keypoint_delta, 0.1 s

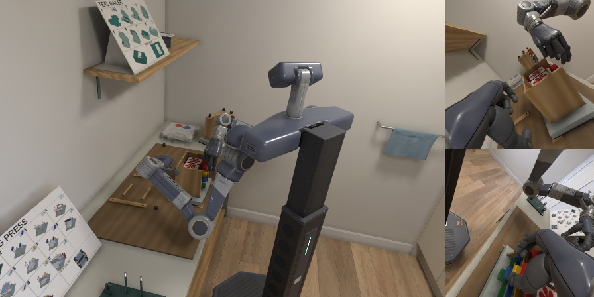R 30 842 1340, -12 99 0, -20 -2 -98, 36, tips 15 21 124, 24 72 125, 7 72 125, -10 40 66, -21 39 60. L -171 817 1217, 9 91 41, -18 42 -89, 35, tips 16 -11 115, 16 -79 112, 6 -43 74, -10 -40 66, -21 -39 59. Base. Camera 1024, 5 48 88, 100 -9 0

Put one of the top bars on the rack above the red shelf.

R534483516503500492496498503t500499500i500500500m500500500r500500500l500500500 L458525503496498503494507489t500492494i500500499m500500500r500500500l500500500 B500500500
